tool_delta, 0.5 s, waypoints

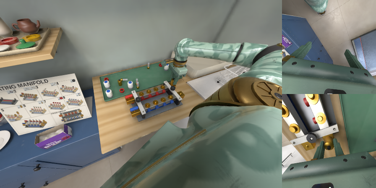R 208 417 460, 2 100 0, -29 1 96, 29. L -446 287 -273, -1 100 0, -31 0 -95, 110. Base. Head -42 50. Camera 1410, 0 77 64, 100 0 0

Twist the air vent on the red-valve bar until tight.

R500500500501500501515 L500500500 B500501500
